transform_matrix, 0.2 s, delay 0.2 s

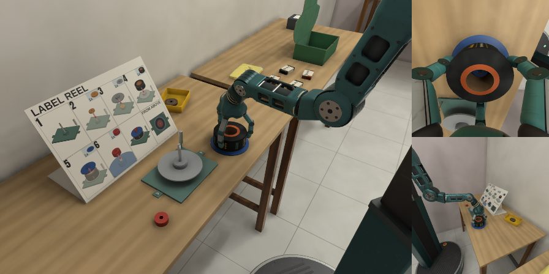R 454 155 43, 0 0 -100, -99 -14 0, 108, tips 0 -63 154, 54 31 153, -54 31 153. Base. Camera -298 531 687, 73 -28 -62, -35 -94 1
matrix: 0.141 -0.990 0.002 0.454 -0.990 -0.141 0.002 0.155 -0.002 -0.002 -1.000 0.043; gripper: 0.108; thumb: 0.000 -0.063 0.154; index: 0.054 0.031 0.153; middle: -0.054 0.031 0.153
base: 0.000 0.000 0.000

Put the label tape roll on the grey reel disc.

matrix: 0.179 -0.984 -0.001 0.441 -0.984 -0.179 0.005 0.188 -0.005 0.000 -1.000 0.120; gripper: 0.094; thumb: 0.000 -0.041 0.152; index: 0.019 0.011 0.147; middle: -0.021 0.012 0.148
